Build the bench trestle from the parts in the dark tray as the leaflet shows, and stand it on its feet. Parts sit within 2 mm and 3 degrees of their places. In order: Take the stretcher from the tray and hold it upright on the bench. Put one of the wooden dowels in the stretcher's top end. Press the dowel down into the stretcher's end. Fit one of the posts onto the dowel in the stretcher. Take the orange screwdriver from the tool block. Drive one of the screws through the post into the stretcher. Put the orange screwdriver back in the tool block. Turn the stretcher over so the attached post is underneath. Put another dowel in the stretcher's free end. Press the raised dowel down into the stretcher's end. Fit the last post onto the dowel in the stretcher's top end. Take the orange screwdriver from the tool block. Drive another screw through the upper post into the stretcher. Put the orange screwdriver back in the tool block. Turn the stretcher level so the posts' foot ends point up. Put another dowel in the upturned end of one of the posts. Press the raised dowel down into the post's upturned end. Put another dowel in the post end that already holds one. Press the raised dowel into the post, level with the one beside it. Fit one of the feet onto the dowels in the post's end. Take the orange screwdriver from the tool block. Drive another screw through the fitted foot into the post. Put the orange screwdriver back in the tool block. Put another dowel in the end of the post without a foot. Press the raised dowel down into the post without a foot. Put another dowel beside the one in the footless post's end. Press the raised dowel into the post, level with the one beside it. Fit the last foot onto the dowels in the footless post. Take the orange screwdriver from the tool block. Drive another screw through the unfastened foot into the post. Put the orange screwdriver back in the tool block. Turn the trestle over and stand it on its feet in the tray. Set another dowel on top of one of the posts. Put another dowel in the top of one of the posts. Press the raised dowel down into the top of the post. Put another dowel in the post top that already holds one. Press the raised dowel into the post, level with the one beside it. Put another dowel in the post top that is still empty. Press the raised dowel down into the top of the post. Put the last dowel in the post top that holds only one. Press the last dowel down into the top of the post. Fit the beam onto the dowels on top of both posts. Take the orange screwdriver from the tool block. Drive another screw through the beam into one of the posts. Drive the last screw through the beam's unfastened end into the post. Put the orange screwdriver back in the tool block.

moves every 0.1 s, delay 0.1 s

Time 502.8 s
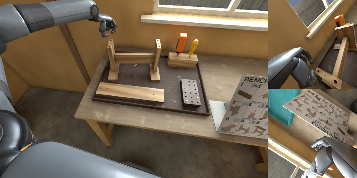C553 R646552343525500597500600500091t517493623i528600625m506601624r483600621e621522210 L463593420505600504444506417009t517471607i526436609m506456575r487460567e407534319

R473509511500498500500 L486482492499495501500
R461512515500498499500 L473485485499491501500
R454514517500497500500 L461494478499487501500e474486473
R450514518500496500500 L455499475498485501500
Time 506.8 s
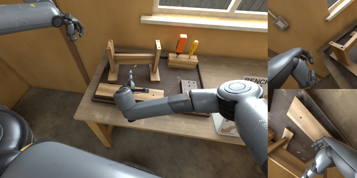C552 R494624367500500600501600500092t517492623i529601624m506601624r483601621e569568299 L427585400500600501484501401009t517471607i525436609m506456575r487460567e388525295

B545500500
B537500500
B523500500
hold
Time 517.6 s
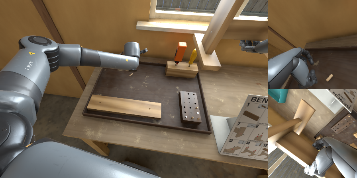C553 R610552358512500599501600500063t516511624i528590625m506591625r483591621e624525226 L483636399500600499561499421007t517470607i525437609m506456575r487460567e429556329

L520516499501492500500
L510508498501496500500
L504503498500498499500
hold
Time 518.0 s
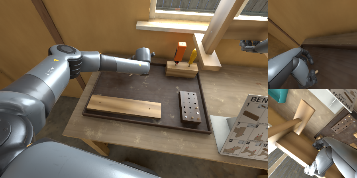C553 R610552359512500599501600500063t516511624i528590625m506591625r483591621e624525226 L494645399500600500572500430007t517470607i525437609m506456575r487460567e443563330

Rt506546487i497467496 L499499499
hold
hold
hold
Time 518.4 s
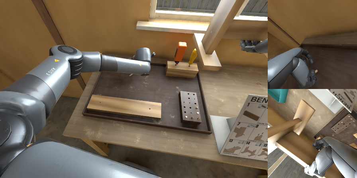C553 R610552359512500599501600500063t516511624i528590625m506591625r483591621e624525226 L494645399500600500572500431007t517470607i525437609m506456575r487460567e444564330

hold
hold
hold
L498498499
hold
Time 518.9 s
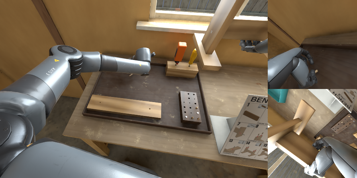C553 R610552359512500599501600500063t516511624i528590625m506591625r483591621e624525226 L494645399500600500572500430007t517470607i525437609m506456575r487460567e444564330

hold
hold
L497504495501502500500
Rt507546486r500492500 L496510493501504501500
L496512494
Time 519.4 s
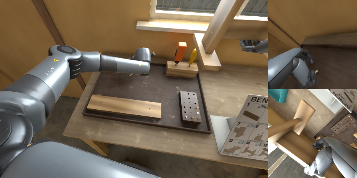C553 R610552359512500599501600500063t516511624i528590625m506591625r483591621e624525226 L494645399500600500572500430007t517470607i525437609m506456575r487460567e443564330

L498511497
L499509499
L500507499
L499503499
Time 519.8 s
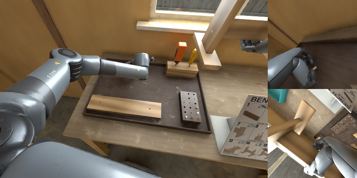C553 R610552359512500599501600500063t518511624i528591625m506591625r483591621e624525226 L493651398499600500569501428007t517470607i525437609m506456575r487460567e443567329

hold
hold
hold
Rt504545486r500492500 L499499499
L499500499
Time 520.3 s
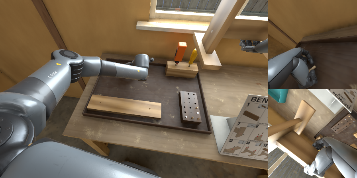C553 R610552359512500599501600500063t518511624i528591625m506591625r484591621e624525226 L493652398499600500569501428007t517470607i525437609m506456575r487460567e444567329

hold
L499500499
L499500499
L499501498
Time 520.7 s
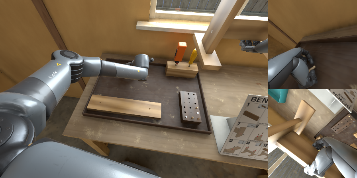C553 R610552359512500599501600500063t517511624i528591625m506591625r483591621e624525226 L493653398499600500569501428007t517470607i525437609m506456575r487460567e444567329

hold
L499501499
L499501499
Li500499500
hold
Lt500501501
Lt500498501i500502500
Lt500496500i500504500
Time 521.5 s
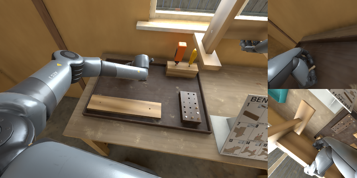C553 R610552359512500599501600500063t517511624i528591625m506591625r483591621e624525226 L493653398499600501569501428007t517470607i525437609m506456575r487460567e444568329

Li500505500
Lt500497500i500505500
L499500499i500504501
Lt500498501i500504501
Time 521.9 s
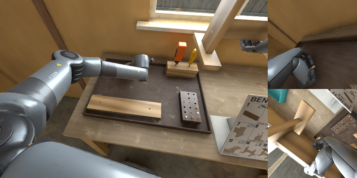C553 R610552359512500599501600500063t517511624i528591625m506591625r483591621e624525226 L493653398499600501569501428001t517466607i525442608m506456575r487460567e444568329

Lt500497500i500505500
Lt500496500i500505500
Lt500501500i500501500
Lt501498499i500502498m500500498r500500499
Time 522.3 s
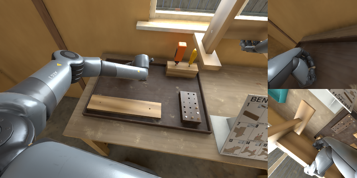C553 R610552359512500599501600500063t517511624i528591625m506591625r483591621e624525226 L493653398499600501569501428000t517464608i525447609m506456575r487460567e444568329

Lm500500497r500500497
Lt501496498i500504498m500500497
Lt501496499m500500497r500500497
Rt503545487 Li500503499m500500497r500500497
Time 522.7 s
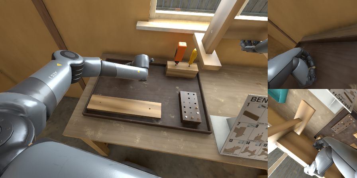C553 R610552359512500599501600500063t517511624i528591625m506591625r483591621e624525226 L493653398499600500569501428000t517464607i525447608m506456572r487460564e444568329

hold
Lm500500497r500500497
hold
Lm500500497r500499498
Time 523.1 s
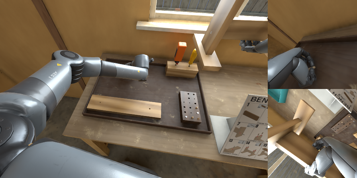C553 R610552359512500599501600500063t515511624i528590625m506591625r483591621e624525226 L493653398499600501569501428000t517464607i524447609m506456568r487460560e444568329

hold
L499497498
L499495498501500500500m500499499r500499499
Rt506545487 L499492499
L499490499
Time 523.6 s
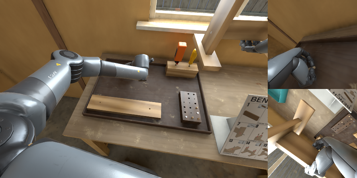C553 R610552359512500599501600500063t515511624i528590625m506591625r483591621e624525226 L493652397499600501569501428000t517464607i525447609m506456566r487459559e443567329

L499488499
L499489499
L499489499
L499488499
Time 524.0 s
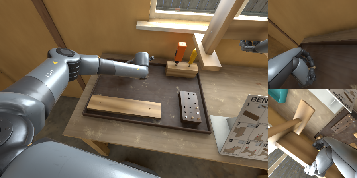C553 R610552359512500599501600500063t516511624i528590625m506591625r483591621e624525226 L493648398499600501569502428000t517464607i525447609m506455565r487458558e442565329

L499486499
L499486499
L499489498
hold
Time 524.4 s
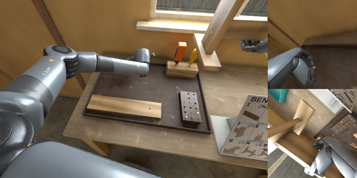C553 R610552359512500599501600500063t516511624i528590625m506591625r483591621e624525226 L493643398499600501569502428000t517464607i525447609m506455565r487458558e440563330

Rt507545486 L499497499
hold
hold
hold
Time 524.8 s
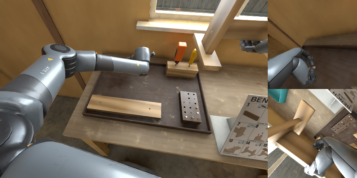C553 R610552359512500599501600500063t517511624i528591625m506591625r483591621e624525226 L493642398499600501569501428000t517464607i525447609m506455565r487458558e440563330

hold
L510496488501502495500
L522492477501505489500e485495499
L530489469502507484500e481495498
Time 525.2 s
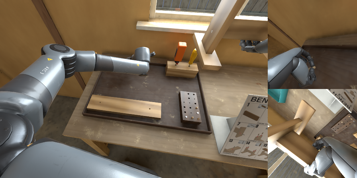C553 R610552359512500599501600500063t518511624i528591625m506591625r483591621e624525226 L495641396502600502569500427000t517464607i525447609m506455565r487458558e438562330

L535488464503508481500e480500496
L538488461503509480500e482503495
L539488461502509479500e483505494
L540487462502509479500e487508494
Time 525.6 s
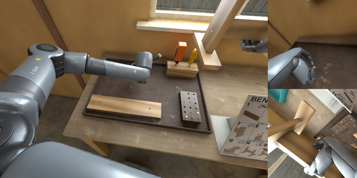C553 R610551359512500599501600500063t518511624i528591625m506591625r483591621e624525226 L511636382528596504558486420000t517464607i525447609m506455565r487458558e430562328

L540488462503509480500e491511494
L539489461503509480500e494514494
L540490461503509479500e497518493
L540494461503509479500e500523492
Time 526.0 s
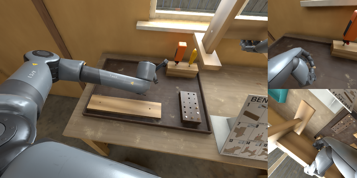C553 R610552359512500599501600500063t518511624i528591625m506591625r483591621e624525226 L530631366555583502541475412000t517464607i525446609m506455565r487458558e427566326

L541498461503510480500e503536486
Rt504545486 L541504461503510479500e505556473
L540509461503509479500e509569458
L540513462503508479500e514569448
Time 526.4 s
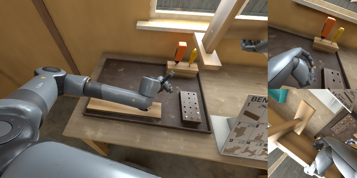C553 R610551359512500599501600500063t518511624i528591625m506591625r483591621e624525226 L547629351575566496522470407000t517464607i525446609m506455565r487458558e428582319

L538514464503508480500e520561443
L529512472503506485500e517542453
L519509481502504490500e514527465
L509505490501502494500e509517476
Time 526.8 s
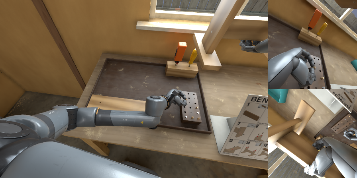C553 R610552359512500599501600500063t517511624i528591625m506591625r483591621e624525226 L565634335591540488500470404000t517464607i525447609m506455565r487458558e435606299

L503503495e505510484
L500501497501500498500e502505492
Le501502497
hold
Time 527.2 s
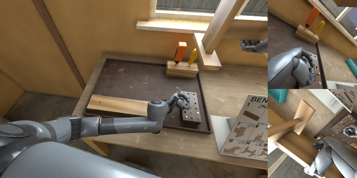C553 R610552359512500599501600500063t517511624i528591625m506591625r483591621e624525226 L569635332593535486497472404000t517464607i525446609m506455565r487458558e438611292

hold
Li500504497
L499501499499500499500
L497504498498499496500
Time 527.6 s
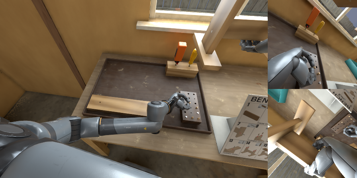C553 R610552359512500599501600500063t517511624i528591625m506591625r483591621e624525226 L569635332593535486497472404000t517464607i525446609m506455565r487458558e438611292

L497506498498499495500
L498507498
L499505499
L499503499
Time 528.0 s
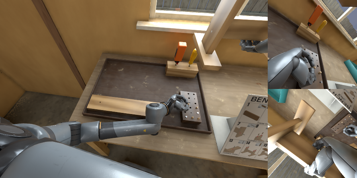C553 R610551359512500599501600500063t517511624i528591625m506591625r483591621e624525226 L568638332594530486496470405000t517464607i525446609m506455565r487458558e438613287

L499503499
hold
L499501498
L499502498
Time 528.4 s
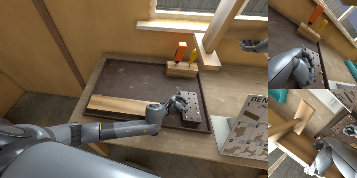C553 R610551359512500599501600500063t517511624i528591625m506591625r483591621e624525226 L568639332594530487496470405000t517464607i525446609m506455565r487458558e439614286

L499502499
L498501499
L498500499
L497501499
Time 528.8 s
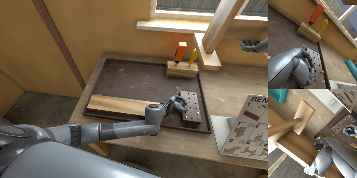C553 R610552359512500599501600500063t517511624i528591625m506591625r483591621e624525226 L568640332594530487496470405000t517464607i525446609m506455565r487458558e438614286

L496501499
L496501499
L496501499
L497502499
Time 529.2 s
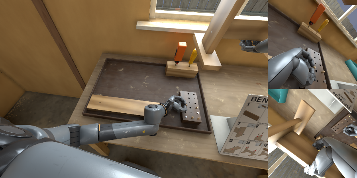C553 R610552359512500599501600500063t517511624i528591625m506591625r483591621e624525226 L567641332594530486496470405000t517464607i525446609m506455565r487458558e438614285

hold
hold
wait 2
Lt500499500i500502499
Lt501500500i500501500
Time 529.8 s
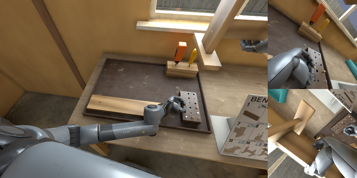C553 R610552359512500599501600500063t517511624i528591625m506591625r483591621e624525226 L566641332594530487496470405000t517464607i525446609m506455565r487458558e437614285

Lt500501500i500499500
Lt500502500i500498500
Lt500503500i500497500
Lt500506500i501492500m500501503r500501503
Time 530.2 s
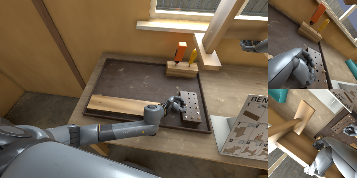C553 R610551359512500599501600500063t517511624i528591625m506591625r483591621e624525226 L566641332594530487496470405000t517465607i525445609m506455565r487458558e437614285

Lt500504500m500500505r500501505
Lt500502500m500501507r500501506
Li500499500r500501505
Lm500500504
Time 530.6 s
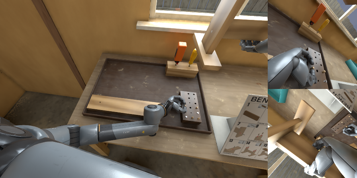C553 R610552359512500599501600500063t517511624i528591625m506591625r483591621e624525226 L566641332594530487496470405006t517470607i525438609m506456570r487459563e437614285

Lr500500502
hold
L499497499m500500501
L499495499
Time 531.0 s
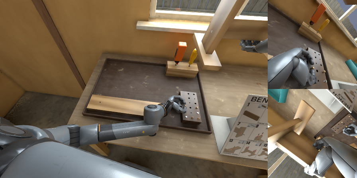C553 R610552359512500599501600500063t517511624i528591625m506591625r483591621e624525226 L566641332594530487496470405006t517470607i525438609m506456574r487460566e437614285

L499491499
L499486499
L499481499e495493514
L499475499e494491517
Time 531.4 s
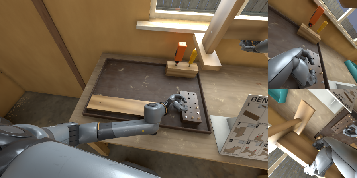C553 R610551359512500599501600500063t517511624i528591625m506591625r483591621e624525226 L566637332594530487496470405006t517470607i525438609m506456575r487460566e437613286

L500477497502503503500t500501500i500499500e496488521
L503486494506508508500e498484527
L506493492511512513500e502477536
L509495490514515516500e506469543
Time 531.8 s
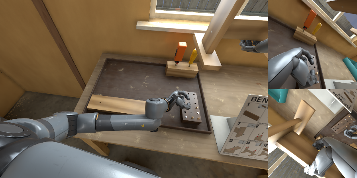C553 R610551359512500599501600500063t517511624i528591625m506591625r483591621e624525226 L567630331592536483493473404007t517470607i525437609m506456575r487460566e435608295

L509496489516517518500
L509496488516518519500
L509496487516518520500
L509497487516518520500
